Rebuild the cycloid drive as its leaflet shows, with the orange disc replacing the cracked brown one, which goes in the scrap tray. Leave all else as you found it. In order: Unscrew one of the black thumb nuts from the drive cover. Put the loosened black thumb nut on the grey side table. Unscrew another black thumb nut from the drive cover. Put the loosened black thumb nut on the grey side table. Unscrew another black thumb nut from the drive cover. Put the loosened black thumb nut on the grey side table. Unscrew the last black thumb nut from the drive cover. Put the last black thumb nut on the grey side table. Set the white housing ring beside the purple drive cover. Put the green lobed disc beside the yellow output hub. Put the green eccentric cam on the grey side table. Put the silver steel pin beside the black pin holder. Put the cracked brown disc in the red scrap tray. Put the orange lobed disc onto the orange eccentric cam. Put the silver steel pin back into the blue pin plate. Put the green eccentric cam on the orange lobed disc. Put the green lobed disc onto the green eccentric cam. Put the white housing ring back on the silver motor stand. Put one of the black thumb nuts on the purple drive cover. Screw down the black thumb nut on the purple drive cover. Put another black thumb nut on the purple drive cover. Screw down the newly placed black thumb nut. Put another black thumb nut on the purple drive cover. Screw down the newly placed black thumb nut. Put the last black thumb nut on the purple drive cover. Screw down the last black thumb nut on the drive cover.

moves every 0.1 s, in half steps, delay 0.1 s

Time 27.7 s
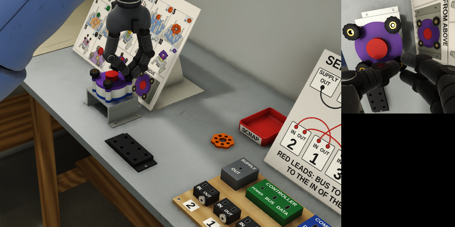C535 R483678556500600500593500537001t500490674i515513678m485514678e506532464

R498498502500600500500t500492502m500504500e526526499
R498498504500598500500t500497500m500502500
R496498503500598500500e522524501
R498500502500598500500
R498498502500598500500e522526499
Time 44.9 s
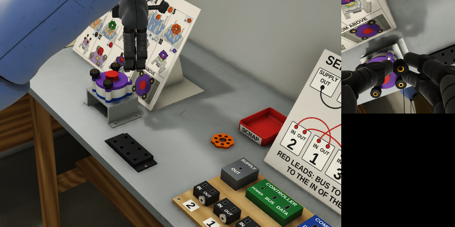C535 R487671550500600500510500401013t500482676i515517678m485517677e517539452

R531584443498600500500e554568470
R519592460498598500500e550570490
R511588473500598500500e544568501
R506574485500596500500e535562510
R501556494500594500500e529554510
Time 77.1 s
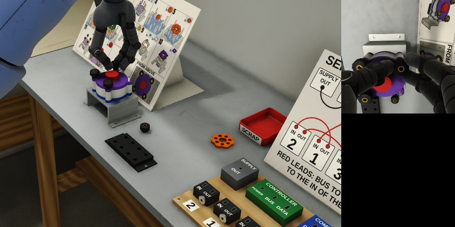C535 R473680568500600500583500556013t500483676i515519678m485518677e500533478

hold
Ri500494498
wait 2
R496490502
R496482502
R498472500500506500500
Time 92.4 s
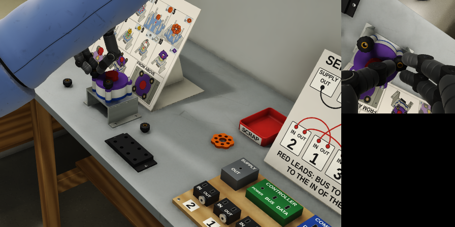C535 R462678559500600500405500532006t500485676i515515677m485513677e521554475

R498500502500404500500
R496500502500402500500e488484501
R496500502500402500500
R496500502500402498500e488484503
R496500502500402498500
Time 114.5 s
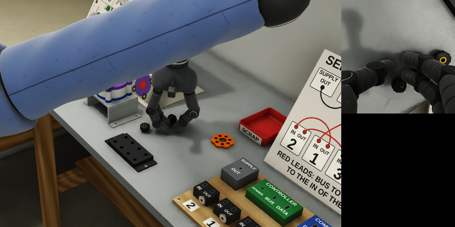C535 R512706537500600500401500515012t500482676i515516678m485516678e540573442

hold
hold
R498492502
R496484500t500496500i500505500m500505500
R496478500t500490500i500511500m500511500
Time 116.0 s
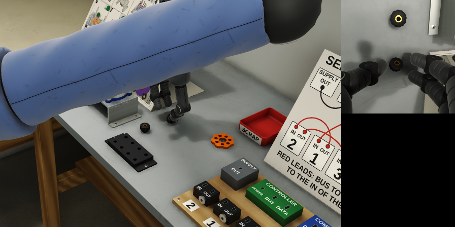C535 R510699544497599512448489585033t500472677i515527678m485527678e543577437

hold
R498510500
R498522500
R498524500
R496518502
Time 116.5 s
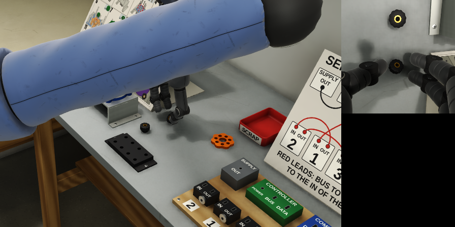C535 R510702544497599512448488585033t500472677i515527678m485527678e543579437

R496514502
R498510500
hold
Rt500507500i500492500m500492500
Rt500500501i500499500m500499500
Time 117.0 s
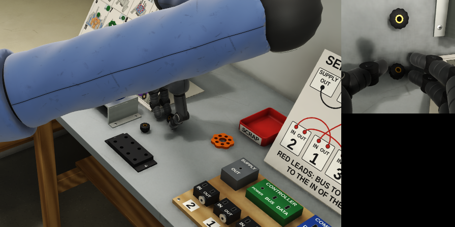C535 R510705544497599512448489585032t500473676i515527678m485527678e544581438

Rt500504499i500497499m500497499
Rt500507498i500494498m500494498
Rt500510497i500492498m500492498
hold
Rm500494499
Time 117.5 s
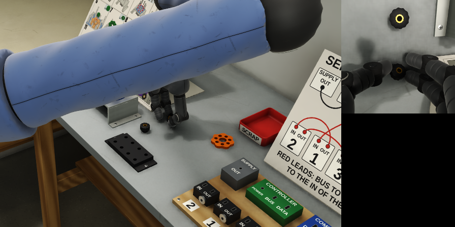C535 R510706545497599512448489585017t500480675i515519676m485521677e544582438

Rt500505499i500498500m500493498
Ri500498500m500492498
hold
Rt500505499i500498500m500491498
hold
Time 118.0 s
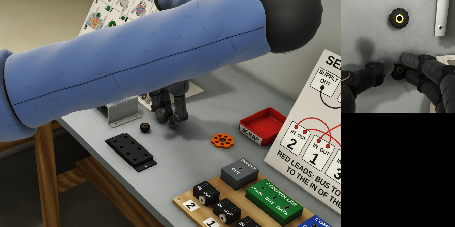C535 R510706545497599512448488585014t500481675i515515676m485521678e544582438

Rt500506499
Rt500507498i500499500m500491497
R496494500
R498490500
R500486500i500499500m500490497
R498488498
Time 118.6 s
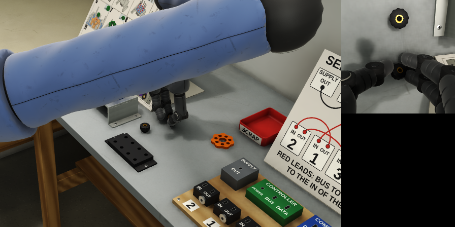C535 R510705544497599512448488585013t500482676i515513676m485521678e544581438

R498492498
R498496500
hold
hold
R500496496500504514500
R503494492501506526500e511528457
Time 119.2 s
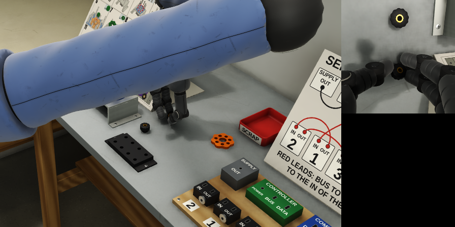C535 R510704544497599512448488585013t500482676i515513676m485521678e544581437

R505494489500508532500e511532457
R503496490498508532500
R505496493498506532500
R505498493498506532500
R503498490500508532500
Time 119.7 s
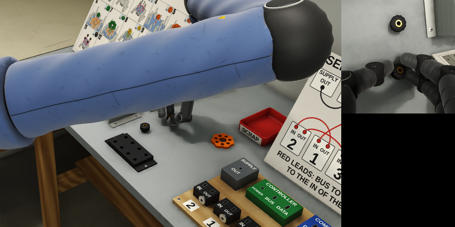C535 R511703542471595512459476588013t500482676i515513676m485521678e547588427

R503498490500508534500
R503500490500508534500
R503502490498508532500
R503502490498506532500
R503502492500506532500e508538483
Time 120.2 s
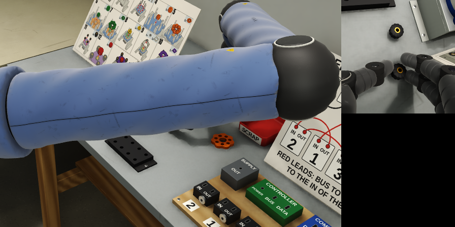C535 R512703539444582514474467591013t500482676i515513676m485521678e550600419

R503502490500508532500
R503502490498508532500
R501506490498508532500
R501506492500506530500
R501504494500504518500
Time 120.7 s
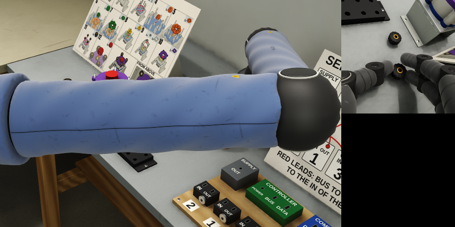C535 R513704537424562518491463593013t500482676i515513676m485521678e551610415

R498502498
R496502500
hold
hold
R498498502
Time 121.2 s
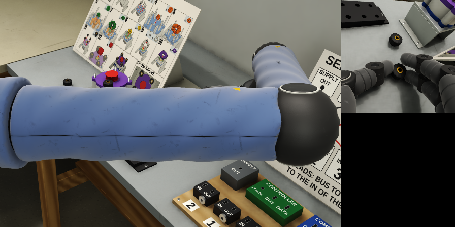C535 R513705536419556519496463593013t500482676i515513676m485521678e552615414

hold
hold
Rt500505499m500492498
Rt500502499m500497499
Rt500499500i500501500m500501500
Rt500498500i500502500m500502500
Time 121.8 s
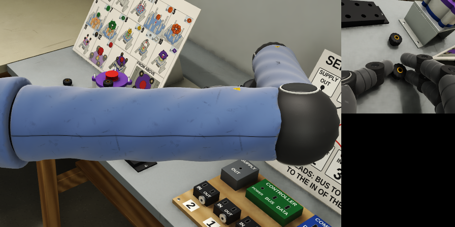C535 R513705536419556519496463593013t500481676i515513676m485521678e552615414

Rt500497500i500504500m500503500
Rt500496500i500505500m500504500
Rt500492500i500510501m500505499
Rt500490501i500510502m500502500
Rt500490502
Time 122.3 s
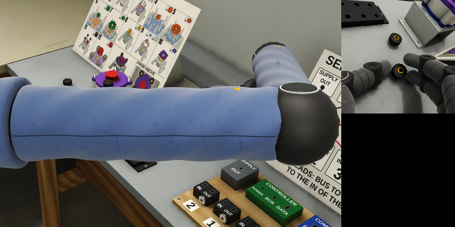C535 R513705537419556519496463593022t500478675i515519676m485526678e552615414

Rt500490502i500504501
hold
R496496498t500490502
R496492498500500500500
R496486498t500492502i500501500
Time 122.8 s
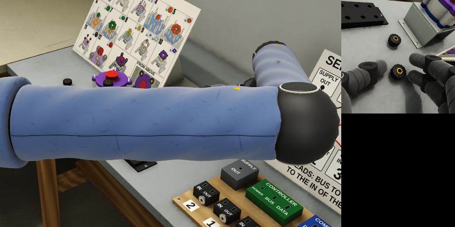C535 R513704537419556519496463593034t500470676i515526678m485527678e552614414

R496480500
R498478500t500502500
R498478500t500505500i500496501m500495500
R496472500500502498500t500513499i500496500
R496464500499506494500t500507499i500495500m500495500e494484485
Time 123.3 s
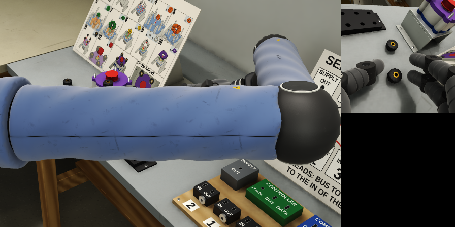C535 R513699536419556519496463593034t500468677i515525678m485525678e551613413

R490452501496514483500t500506500i500496500e492476463
R480442502491522475500t500502499i500498499m500497499e490470452
R463434504489524471500t500505499i500496499m500495499
R451436508488526468500t500502500i500499500m500499500
R438442515486526468500t500504499i500497499m500497499
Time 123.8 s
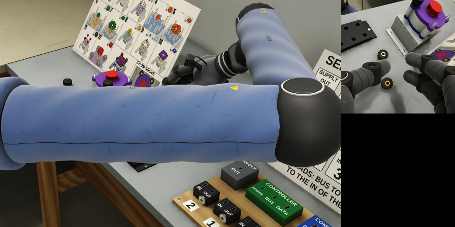C535 R508686537436572527505469595019t500478676i515520677m485519678e549606403

R430448516484526470500t500500501i500501501m500502501
R423452517483526472500e491438539
R419458518481526472500e491428561
R417466518479524473500m500501500e488426585
R419474518479524475500e482424603
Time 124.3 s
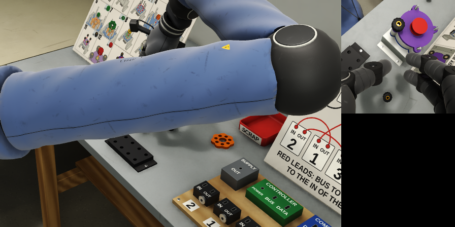C535 R489674542466590526522481596020t500478677i515520678m485520678e547590411

R425482517477526475500e474422616
R432488516475526477500e464422627
R444498515474526479500
R456506511474524479500
R473514507478520483500e454446597
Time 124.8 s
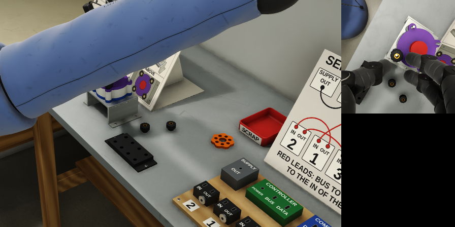C535 R473672545492599510543494590020t500478677i515520678m485520678e538569443

R485516504483514488500e456446565
R494510501491508493500e472466533
hold
hold
hold
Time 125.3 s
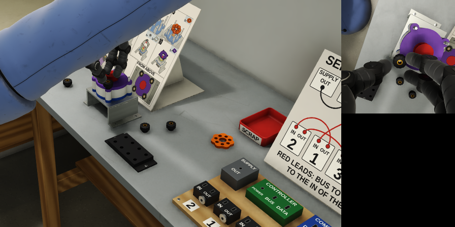C535 R471675546500600500551500586020t500478677i515520678m485520678e529558459

R496512500t500501500i500499500m500499500
R496522500t500504499i500497499m500497499
R498518500500496500500t500504500i500496500m500496500
R498506502500494500500t500505500i500495500m500495500
R498500500500494500500t500504500i500495500m500496500
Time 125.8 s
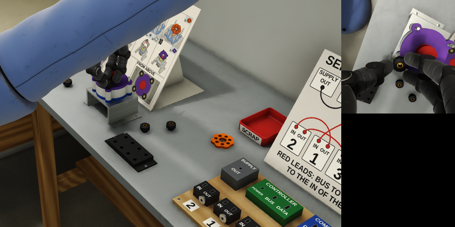C535 R471679546500600500549500587013t500482677i515518678m485518678e530560460

R498498500500488500500t500502499i500499499m500499499
R498498500500456500500t500505497i500497498m500497498e500496496
R500500500500422500500t500504498
R500498500500406498500t500505498i500496499m500497499e497490494
R500498500500404498500m500497500
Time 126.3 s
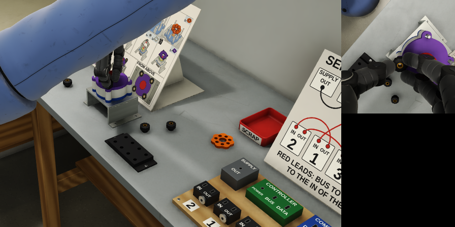C535 R471679546500600500509500600008t500484676i515516677m485514677e529559460

R500500500500404500500t500504499m500498500e495490495
R500500500500404500500
R498500502500404500500e496492498
R498500502500404498500
R498500502500404498500i500497499e494490499
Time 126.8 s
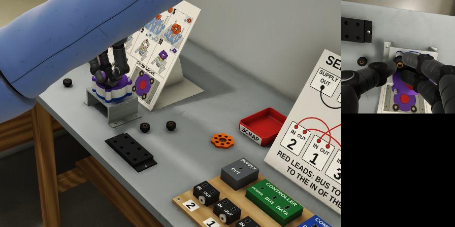C535 R472679546500600500427500568006t500486675i515515677m485514677e527556459

R498500502500404500500t500503499i500496499m500498499
R498500502500404500500t500504499m500497499e494490499
R498500502500404498500t500505498i500495498
R496500502500404498500t500506498m500496499e492490503
R496500502500406500500i500494498m500495498
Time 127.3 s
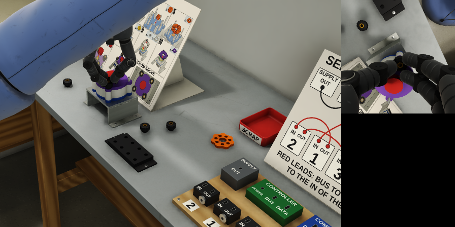C535 R472678547500600500401500483004t500487675i515515677m485514677e525552460

R498500502500406500500t500506498i500494498m500495498e492490501
R498502502500404498500t500506498i500493498m500495498
R496502502500404498500i500492497m500494498e492488503
R496502502500404500500
R496502502500404500500t500504498e492490501
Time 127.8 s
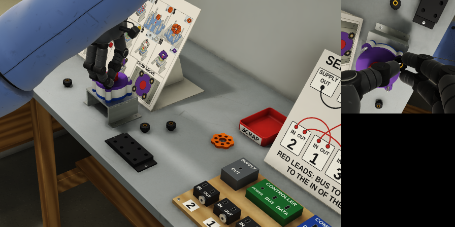C535 R471678547500600500452500412000t500491674i515514677m485513677e522548460

R496502500500404498500
R496502500500404498500e490488503
R496502500500404500500
R496502500500404500500e490488501
R496502500500406498500
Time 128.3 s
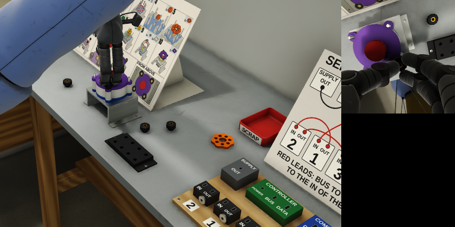C535 R471678547499600500540500408000t500491673i515514677m485513677e519544460

R496502500500406498500
R496502500500404500500e490488501
R496502500500404500500
R496502500500404498500
R496502500500404498500e490486499
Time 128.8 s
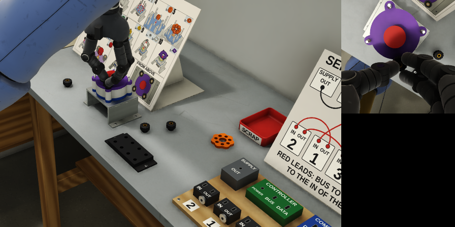C535 R471678546500600500597500475000t500491673i515514677m485513677e515539461

R496502498500404500500
R496502498500404500500e490488497
R496502498500406500500
R496502500500436500500
R496502500
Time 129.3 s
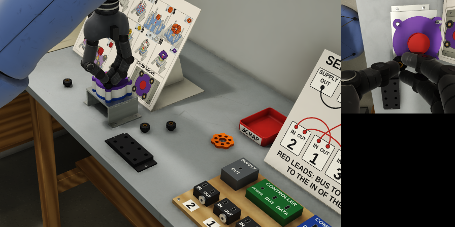C535 R471678546500600500581500558000t500491673i515514677m485513677e511535460

R496502500500496500500
hold
Rm500494498
R496500500500504500500t500502499i500495498m500496498
R496496500500508500500t500496502i500500499m500501500
R496496502500536500500t500490503i500504501m500505501e504504498
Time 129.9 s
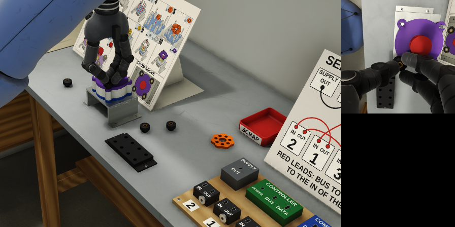C535 R471678546500600500579500562000t500491673i515514677m485513677e511535460

R494496501500572500500t500489503i500505501m500506501
R494498501500592500500t500489503e516516502
R498498504500596500500t500495501
R500498504500594500500t500499500
R498498502500594500500t500501500e516518500
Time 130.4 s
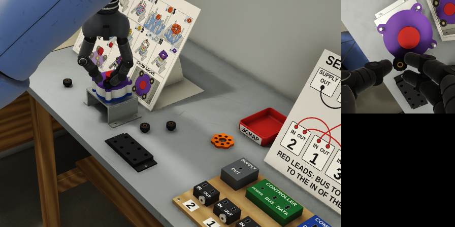C535 R471678546500600500600500502017t500479677i515518678m485518678e513537460

R498498502500594500500
R498498504500594500500e514516500
R498498502500594500500
R498498502500594500500
R500498500500594500500e514518500
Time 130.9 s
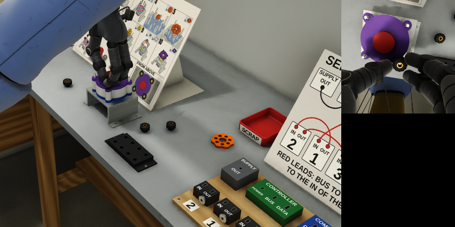C535 R471678547500600500564500424016t500480677i515519678m485519678e517542460

R500498500500594500500
R500498500500594500500e512518499
R500498500500594500500
R500498500500594500500
R500498500500594500500e512516499
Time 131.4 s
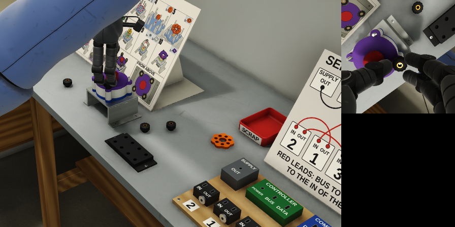C535 R471678547500600500480500402016t500480677i515519678m485519678e521546460

R498498500498594500500
R498498498498594500500
R498500498500594500500e513518495
R498498498500594500500
R498496496500594500500e513516495
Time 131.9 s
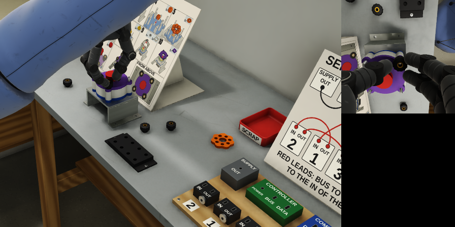C535 R472678547500600500411500454016t500480677i515519678m485519678e524550459

R498498498500594500500
R496498498500592500500e512516497
R496498498500592500500
R496498498500594500500e510514497
R494498497500594500500
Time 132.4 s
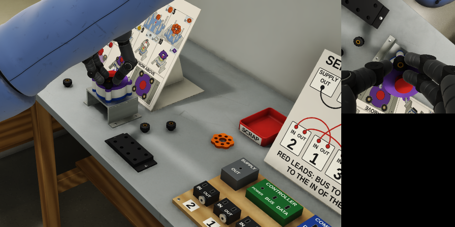C535 R472678546500600500408500540016t500480677i515519678m485519678e526554459

R494498499500594500500e510516499
R494498499500594502500
R496498500500594502500e510516499
R496498500500594500500
R494498499500594500500e508514501
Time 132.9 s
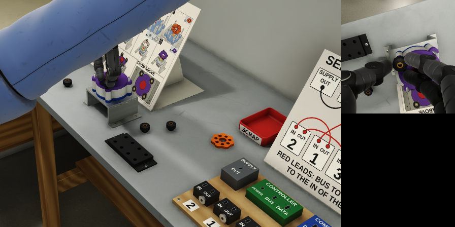C535 R472678546500600500474500597016t500480677i515519678m485519678e528557459

R494498499500594500500t500501500i500499500m500499500
R496498500500568500500t500505500i500495500m500495500
R496502502500526500500t500505500
R496502502500500500500t500501500i500499500m500499500
R496500500500492500500t500504499i500497499m500498499
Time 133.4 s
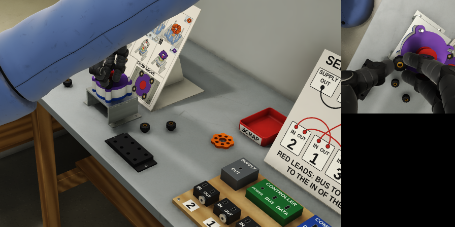C535 R471678546500600500539500592010t500483677i515516678m485515678e530560460

R498500500500470500500t500505498m500497499e498496496
R500500500500434500500i500496499m500496499
R500500500500412500500e497492496
R500500500500406498500
R500500500500406498500i500497499e494492497
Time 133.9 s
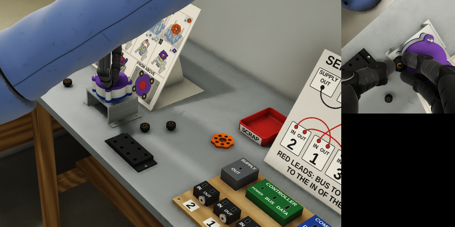C535 R471678546500600500497500600007t500484676i515514678m485514678e529558460

R500500500500406500500t500504499
R500500502500404500500e496492498
R500500502500404498500
R498500502500406498500e494490501
R498502502500406500500
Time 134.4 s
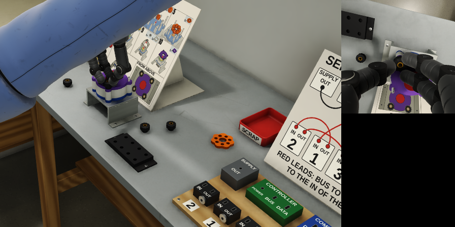C535 R472678546500600500421500561006t500485676i515515678m485514678e527555459

R498502502500406500500e492492499
R498502502500406498500
R496500502500404498500e492488503
R496502502500402500500
R496502502500402500500e492490503
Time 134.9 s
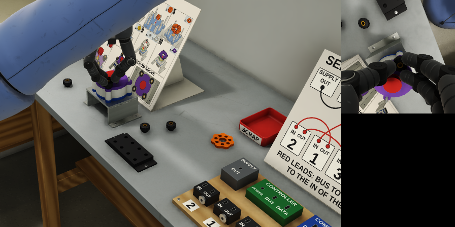C535 R472678547500600500403500478006t500485676i515514678m485514678e524551459

R496502502500402498500
R496502502500402498500
R496502502500402500500e490488503
R496502502500402500500
R496502500500402498500
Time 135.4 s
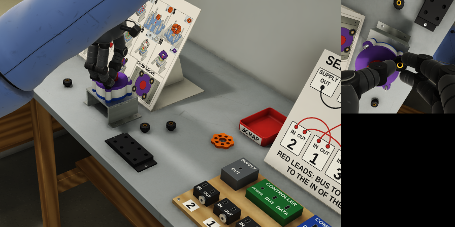C535 R472678547499600500459500409006t500486676i515514678m485513678e521547460

R496502500500402498500e490488501
R496502500500402498500
R496502500500402500500e490488501
R496502500500400500500
R496502498500400498500
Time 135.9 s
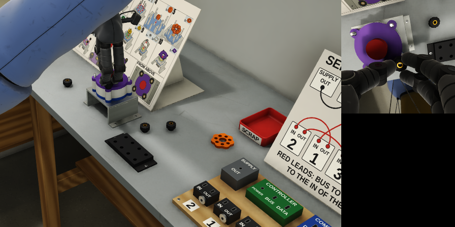C535 R471678547500600500547500412006t500486676i515514678m485513678e518543460

R496502498500402498500e490486499
R496502498500402500500
R496502498500402500500e490488499
R498502498500402500500
R498502498500402500500e490488501
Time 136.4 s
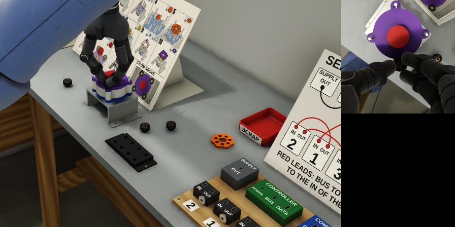C535 R470678546500600500599500484006t500486676i515514678m485513677e514538460

R498502498500402500500t500505498i500496499m500497499
R498502498500406498500
R498502500500438498500t500506498i500495499m500496499e492492501
R496502500500476500500
Rt500507497i500494498m500495498
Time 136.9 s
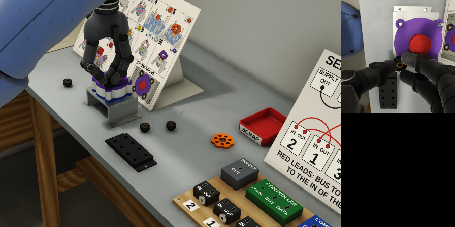C535 R471678546500600500580500560005t500486676i515514678m485513677e511535460

hold
Rt500507497i500493497m500494497
R496500500500502500500t500502499i500495498m500496498
R496498500500508500500t500495502i500501499m500501500
R496496502500540500500t500490503i500504500m500505501
